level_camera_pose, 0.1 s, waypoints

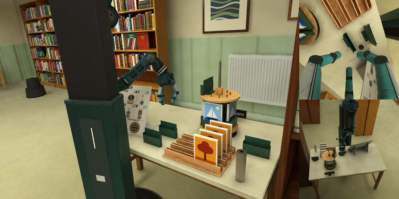R 60 399 1127, 0 100 0, -99 0 16, 49, tips 0 -33 153, 28 16 153, -29 17 152. Base. Camera 1333, -3 32 95, 100 8 0
R515600532500600500401500516049t500500500i500500500m500500500 B500500500

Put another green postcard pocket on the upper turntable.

R515603532500600500401500516049i501500500 B501500500
